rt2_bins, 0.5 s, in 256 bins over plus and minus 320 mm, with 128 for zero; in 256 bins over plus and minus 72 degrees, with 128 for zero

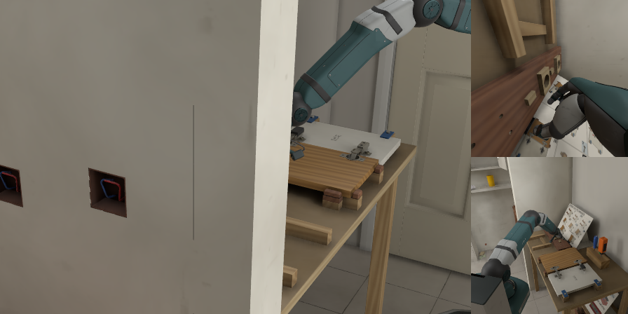R 835 -112 68, 40 -57 -72, 81 59 -2, 34, tips 15 13 125, 15 81 126, 7 43 74. Base. Camera 1493 1289 825, -41 -81 -41, -90 44 2

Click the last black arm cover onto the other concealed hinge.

0 131 120 122 128 127 125 164 128 128 128 128 128 128 128 128 128 128 128 128
